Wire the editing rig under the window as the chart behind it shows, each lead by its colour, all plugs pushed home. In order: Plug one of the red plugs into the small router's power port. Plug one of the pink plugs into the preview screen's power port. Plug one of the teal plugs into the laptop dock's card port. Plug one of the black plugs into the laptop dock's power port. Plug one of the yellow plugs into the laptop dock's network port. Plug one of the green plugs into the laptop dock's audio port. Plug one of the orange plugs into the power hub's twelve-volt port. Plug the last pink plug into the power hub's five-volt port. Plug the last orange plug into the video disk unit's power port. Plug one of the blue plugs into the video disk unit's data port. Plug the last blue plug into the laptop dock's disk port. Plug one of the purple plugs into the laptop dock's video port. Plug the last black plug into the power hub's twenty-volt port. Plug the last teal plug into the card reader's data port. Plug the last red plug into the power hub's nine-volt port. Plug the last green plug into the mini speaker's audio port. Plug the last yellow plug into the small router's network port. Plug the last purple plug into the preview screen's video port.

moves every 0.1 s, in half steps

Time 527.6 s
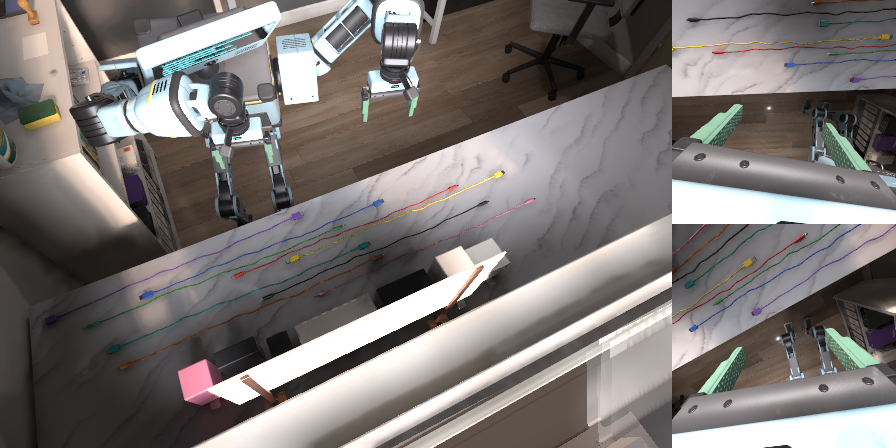C560 R446694408500600501402500482110e370659408 L534684439500600500401501483110e533645515

hold
B504501506
B515502520
B529505538
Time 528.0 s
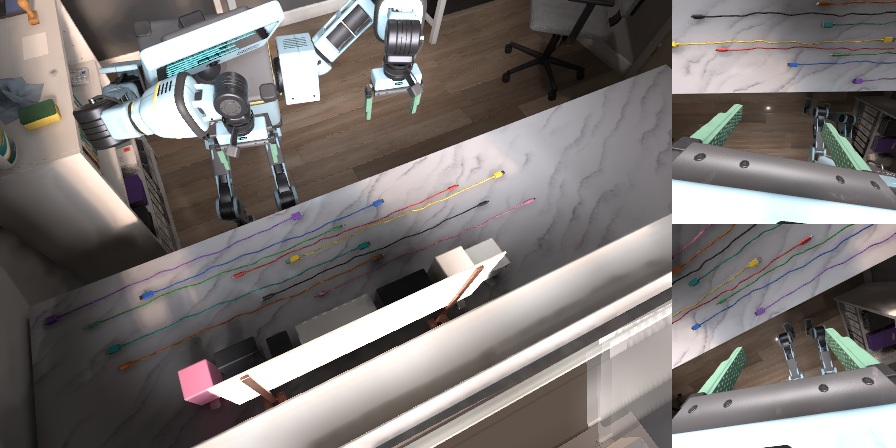C560 R448694408501600500402501480110e373659405 L536684441501600500402501481110e534645515

B540507552
B546509559
B546509560
B540507553
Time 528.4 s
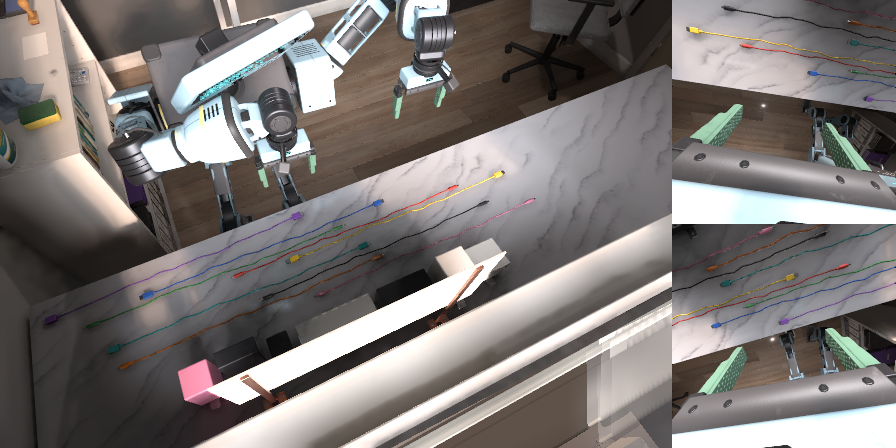C560 R476694397500600501408500462110e399659383 L556685446500600500407500462110e538645519

B530505539
B516503520
hold
hold
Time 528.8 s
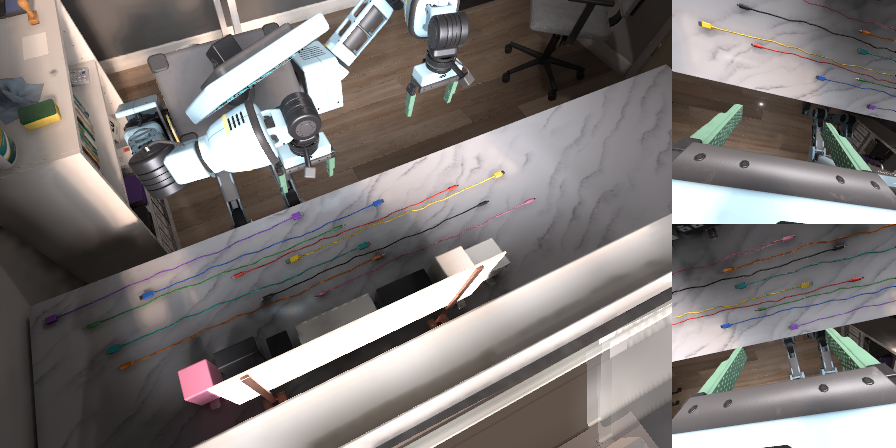C560 R484694395500600501410500457110e411659375 L561684448500600500409500458110e540645521

hold
hold
hold
hold
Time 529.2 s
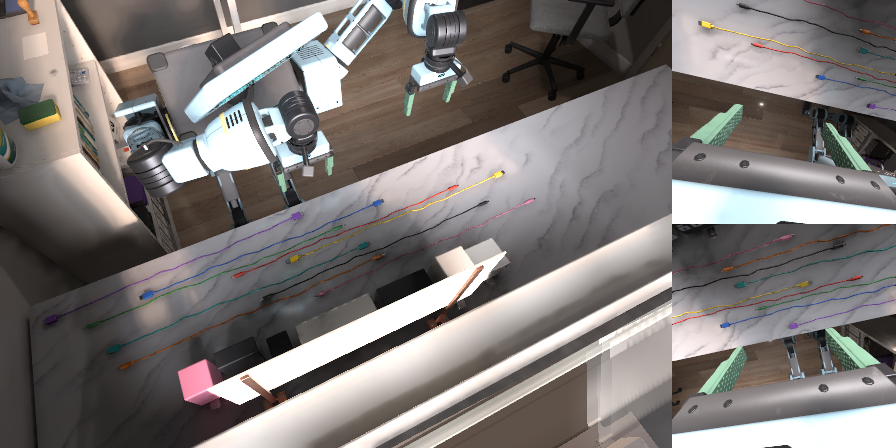C560 R484694395500600501410500457110e411659375 L561684449500600500409500458110e540645521

hold
hold
L503502500
L509508505498498499500
L516516509498494499500
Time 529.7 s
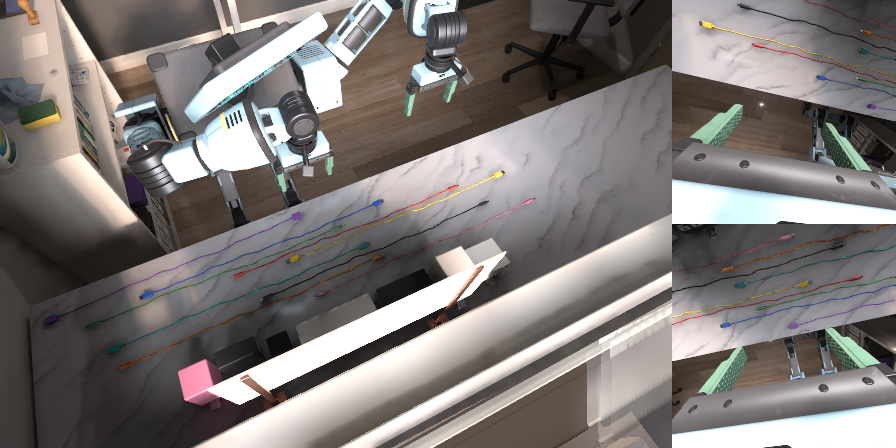C560 R483694395500600501410501457110e411659375 L562685449501600500410501457110e540645522

L524524512498492499500e517528514
L532532515496490499500e525540519
L538542514496490499500e529546522
L539550513495490496500e530552521
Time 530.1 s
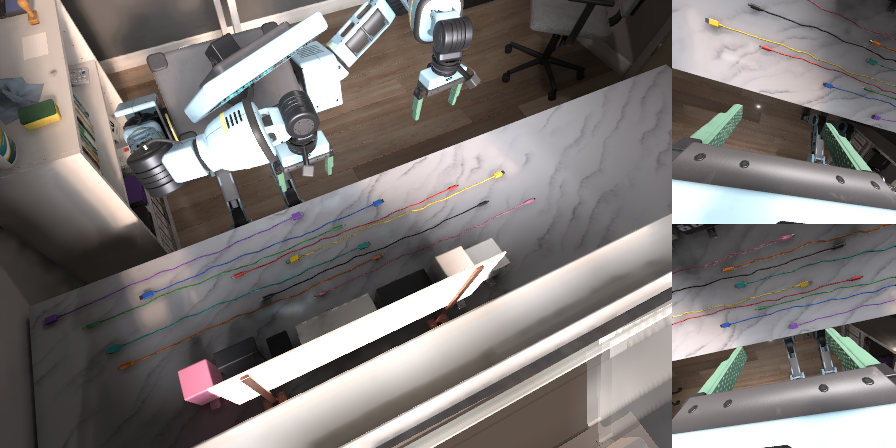C560 R484694395500600501410501457110e411659375 L567690451502600497412500452110e545653525

L540560508495488496500e532562518
L540568503494488498500e535570514
L538576496493488496500e536578510
L532582485494490495500e537582503
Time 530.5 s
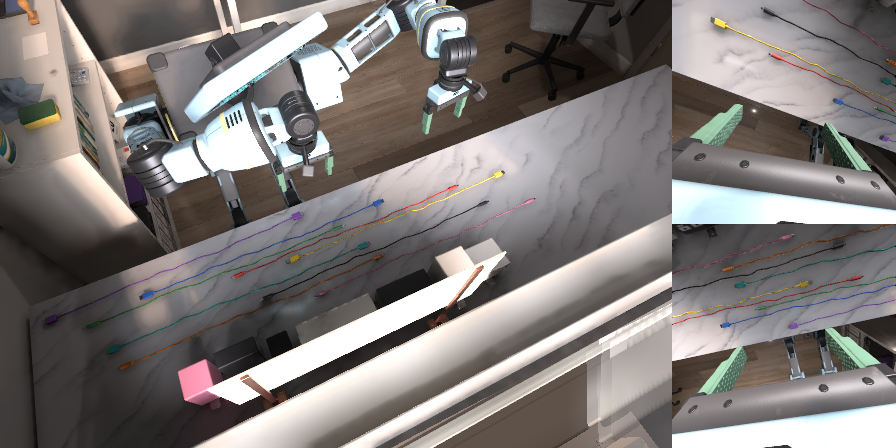C560 R484694395500600501410501457110e411659375 L577706453505600493418500443110e552668528

L525584471492492493500e538588493
L518582458491496492500e537588482
L509580444491498492500e536592470
L496574431489500491500e534590461
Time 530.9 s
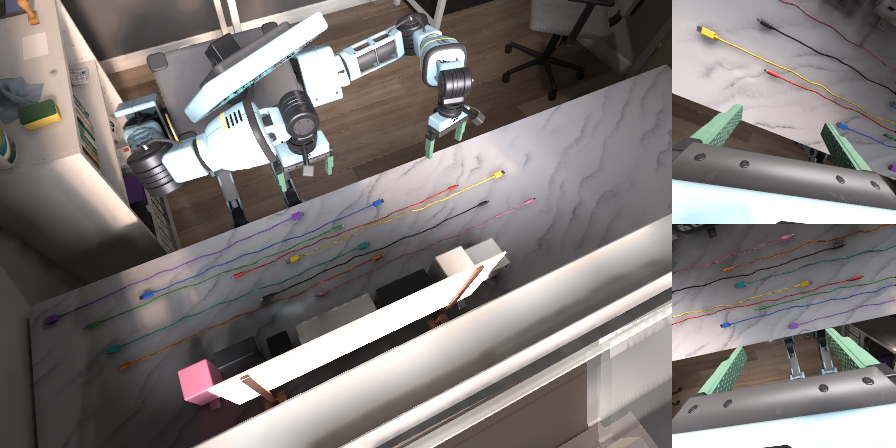C560 R484694395500600501410501457110e411659375 L581724444510599487420500440110e560688525

L487566417485502490500
L478556407484504488500e526578443
L469546402484506488500e521574433
L461530395482508487500e516562429
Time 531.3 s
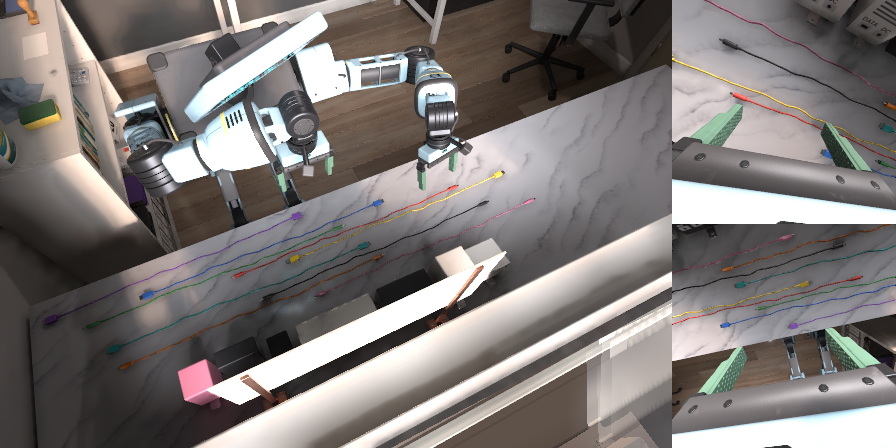C560 R484694395500600501410500457110e411659375 L577737424517595475419500442110e566705512

L451518394481510486500e512550425
L446508398479512487500e506544426
L442500402479512487500e503536429
L440492411479510487500e501526432
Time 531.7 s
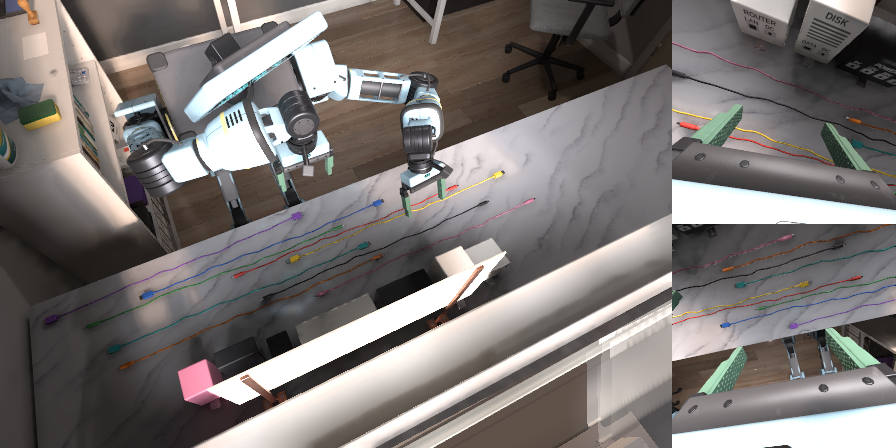C560 R484694395500600501410500457110e411659375 L566739402524589460414500449110e568715495

L442486421481510489500e498520435
L445482432482510490500e496516444
L449482443482508493500e495510454
L457484455487508494500e494506461
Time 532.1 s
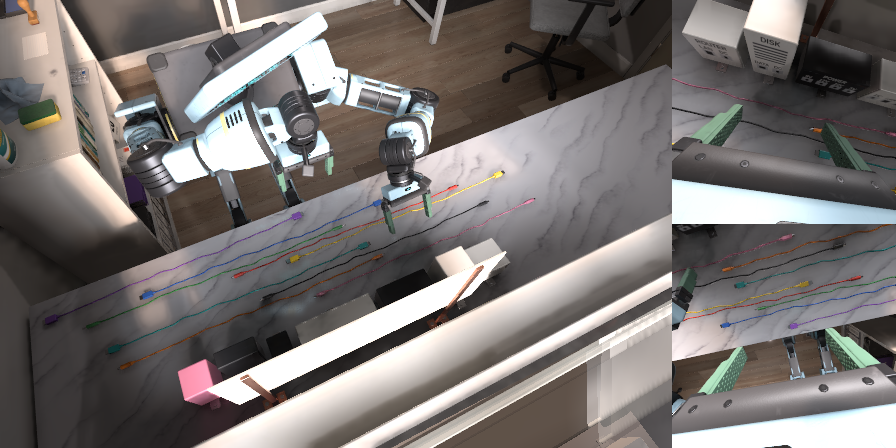C560 R484694395500600501410500457110e411659375 L554736387527580447411500455110e567719482

L468486467491506495500e496506470
L479490479493504496500e497504482
L489496491
hold
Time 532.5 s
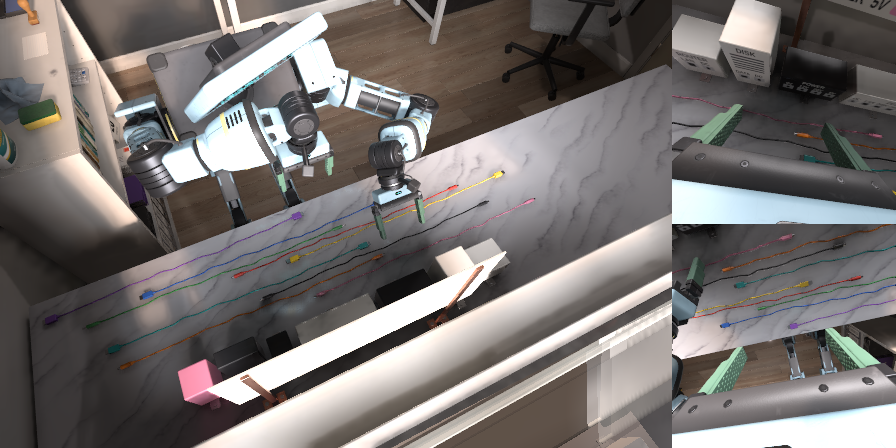C560 R483694395500600501410500457110e411659375 L549734382528577442409500457110e566720477

L500500500
hold
hold
R497504495498500499500
R493510486496500499500
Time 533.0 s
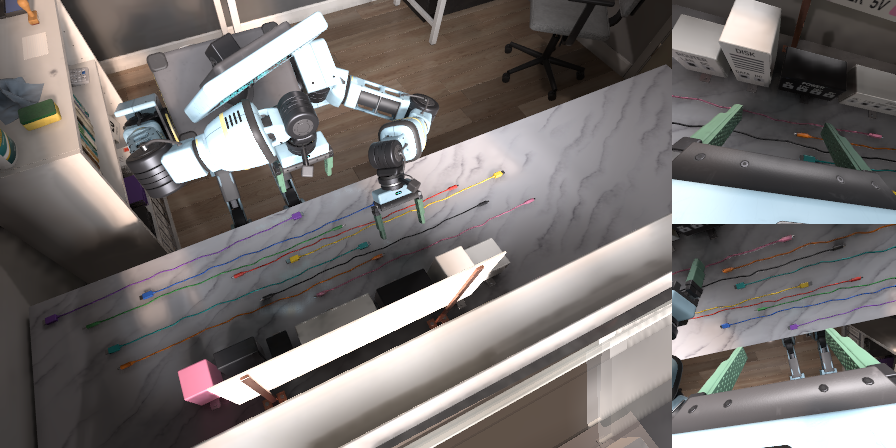C560 R483695394501600500410501457110e410659375 L549734382527577442409500458110e566720477

R483524464488500495500
R470540443481500491500
R460554423476500488500
R457560412474500488500
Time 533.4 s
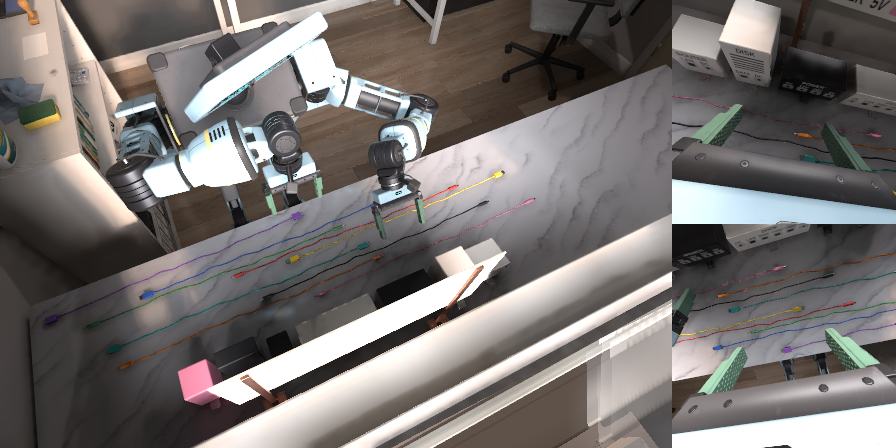C560 R477704381508598485410501457110e401661368 L549734382527577442409500458110e566720477

R454562410471500488500
R454564410469500487500e423522467
R454562410471500485500e421524472
R454562410472500486500
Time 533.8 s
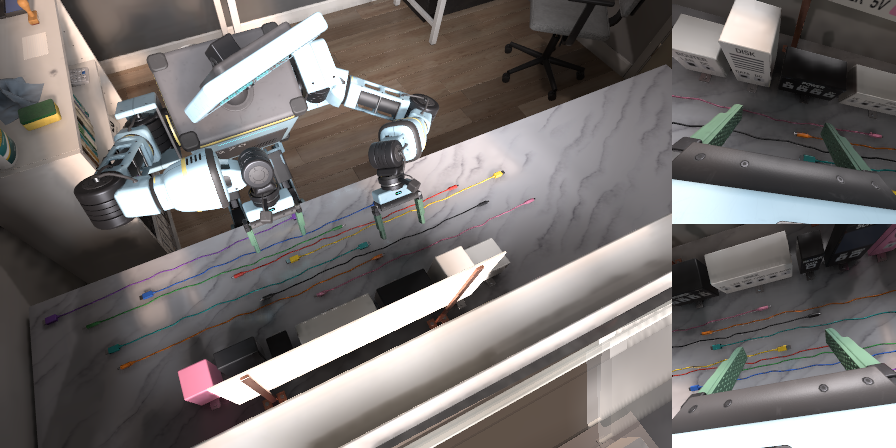C560 R467718361518591463410501457110e384667360 L549734382527577442409500458110e566720477

R454564410472500486500 L498500499
R454562413471502488500
R459556422474502488500
R467546437479500490500
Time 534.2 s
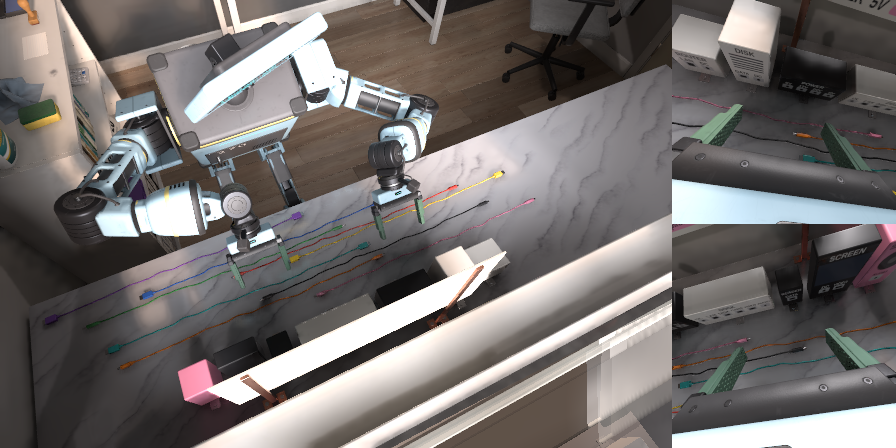C560 R457731342526580446409500458110e370676356 L549734381527577442409500458110e566720477

R479530458487500494500
R490514478491500498500
R497504492496500499500
hold
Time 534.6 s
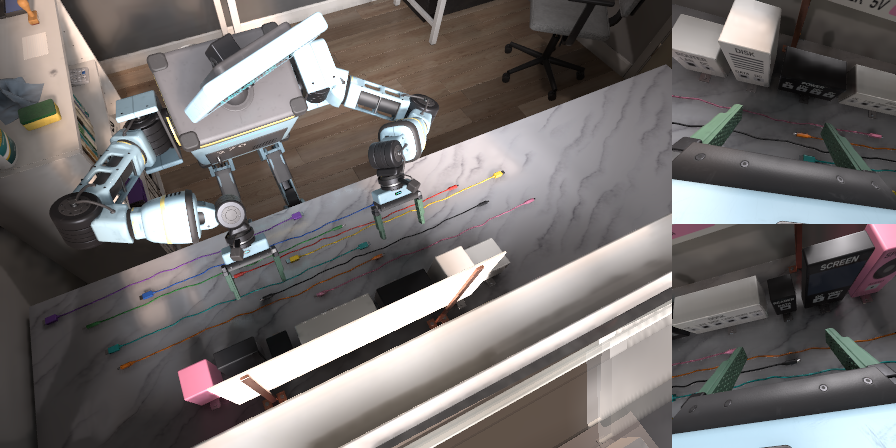C560 R455734338527576442409500458110e365680355 L549734381527577442409500458110e566720477

hold
hold
R494500498500500500460 L493502499499504502460
R485502495502500501460 L479502497502508501460
R462506489506500502460 L451504492504518501460
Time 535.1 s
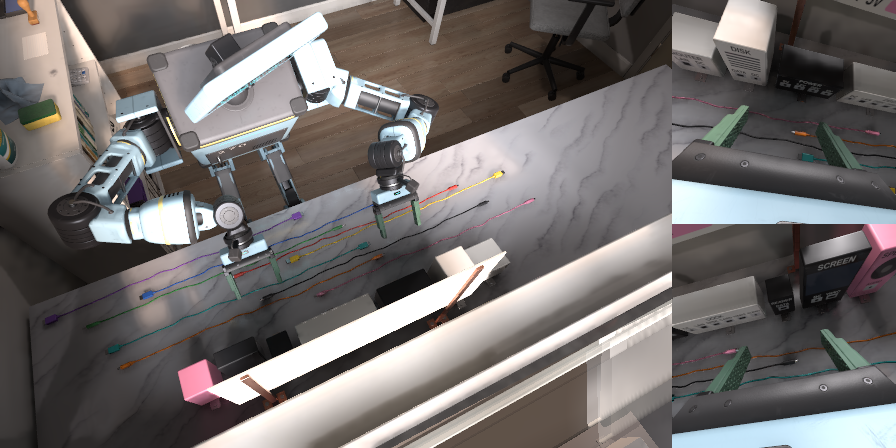C560 R454734338527577442409500458090e363680355 L547734381525577441408500460088e566720477

R440512480507500504460e438504507 L420508486504530501460
R417516473512500505460e419506514 L395512481506540502460
R403516469513500506464e405514521 L382512480507546501460
R396518468515500507500e405520527 L375512479507548501500
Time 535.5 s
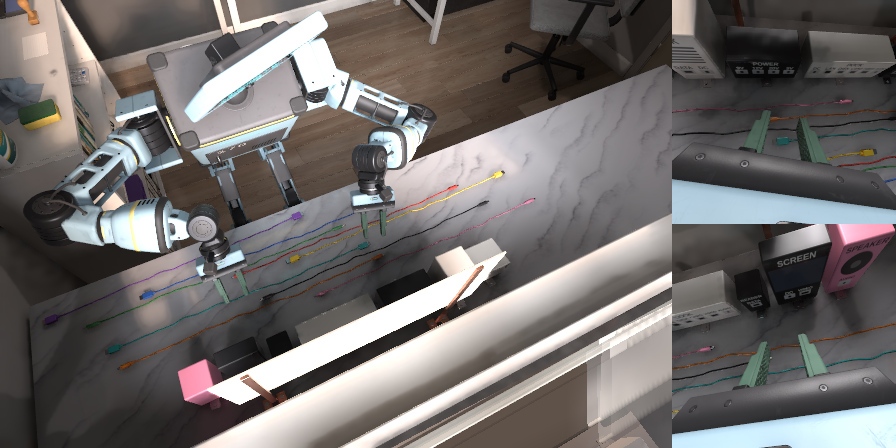C560 R437737332524582448409500458033e347682358 L526736377508580440401500487030e563723467

R396520468515500507500e409520532 L375512479507548501500
R397518466513500506500e416522536 L375514479507548501500
R400518466513500506500e422520538 L375514479508548499500
R411516471513502506500 L375512479508546499500
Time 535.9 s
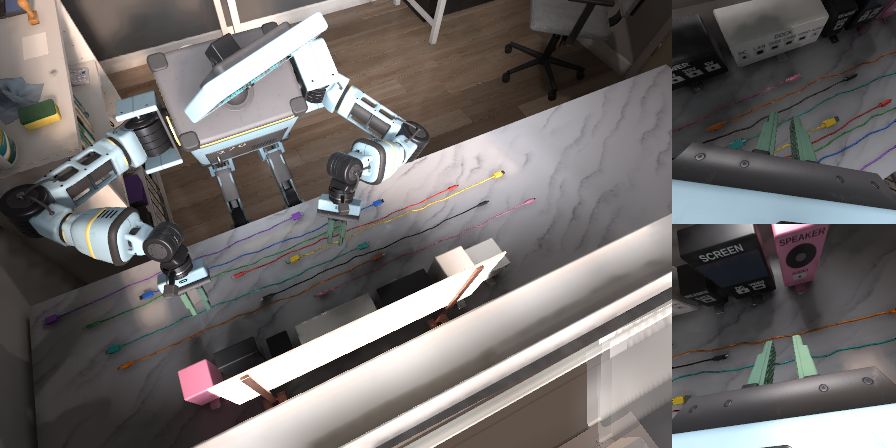C560 R415741325521588457410500457025e328686366 L498739373487583446403500523019e556725451

R429512478509502505500 L375514482507546498500
R455508488505500504500 L377514483505548497500
R477504493503500503500 L378512482505548497500
R493502496 L377512480507546495500e431488424
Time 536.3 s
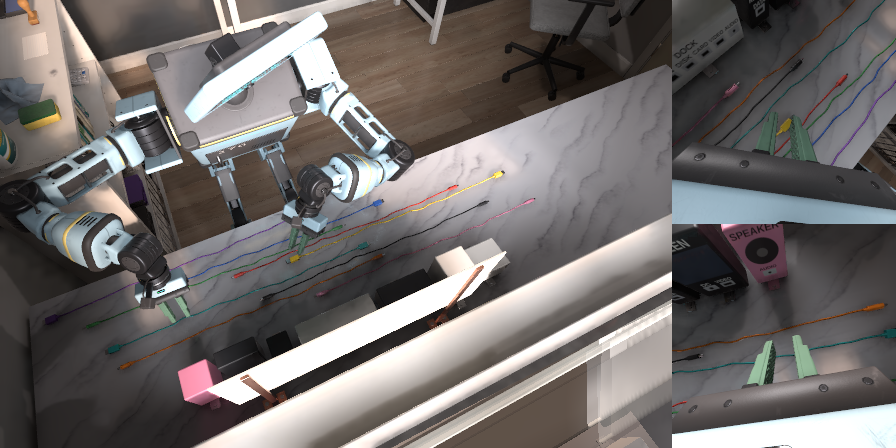C560 R404743321518590461409500458025e321689370 L471742369472586458417500556019e542727434

L375514482507546495500
L377514483505548497500
R500500500 L380512483504546495500
L391510485502542494500
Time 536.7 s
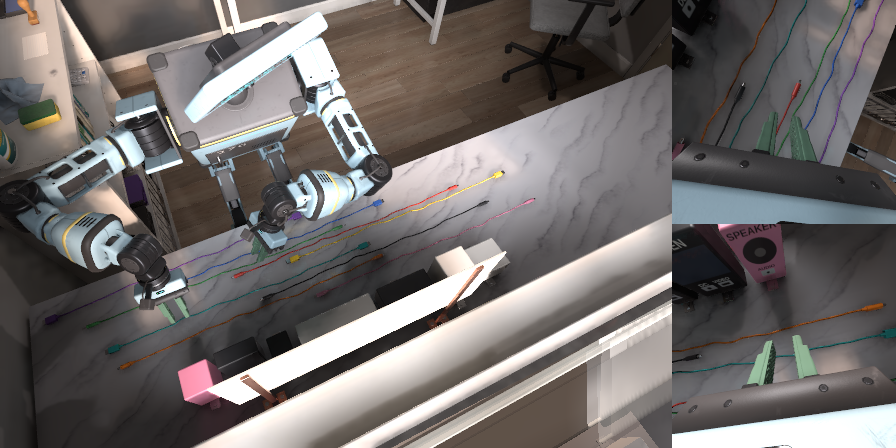C560 R404743321518591461409500458025e321689370 L444745365463589474442499581019e524724419

L408510487502536494500
L441508491503522497500
L471502496500510500500
L491500498
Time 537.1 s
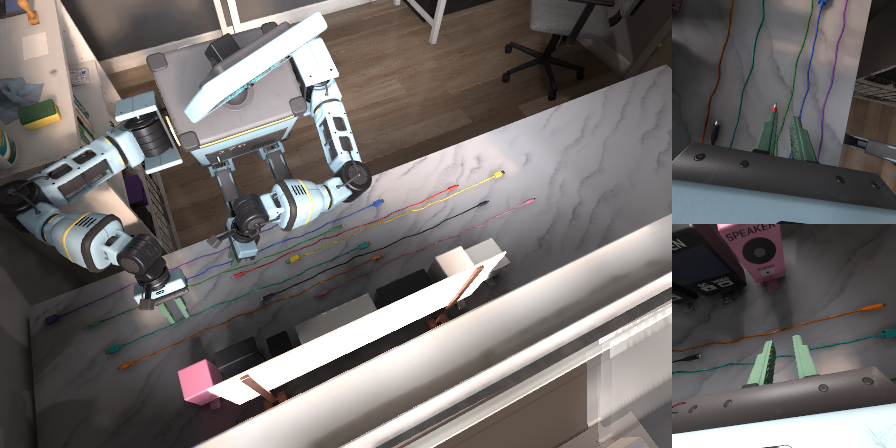C560 R403743321518591461409500458025e321689370 L430747363462591483458499591019e511722413

hold
L500500500500500500500
hold
hold
L504512495
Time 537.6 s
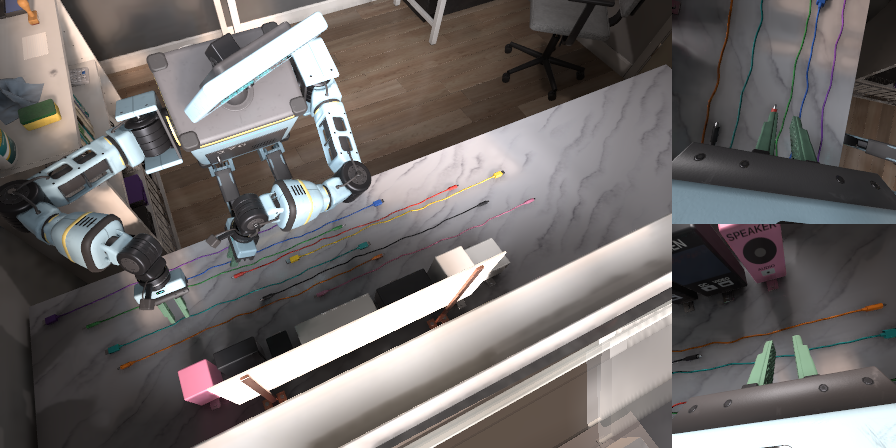C560 R404743321518591461409500458025e321689370 L430747363461591483458499591019e511722413

L506528490
L507552485500498500500
L509568484
L508564488
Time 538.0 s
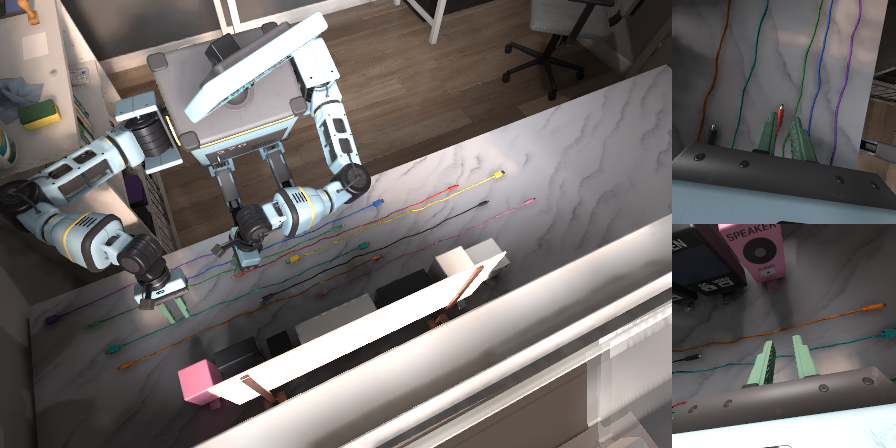C560 R403743321518591461409500458025e321689370 L431757360461591483458499591019e511727415

L504550495
L500532500
L500516500
L501506498
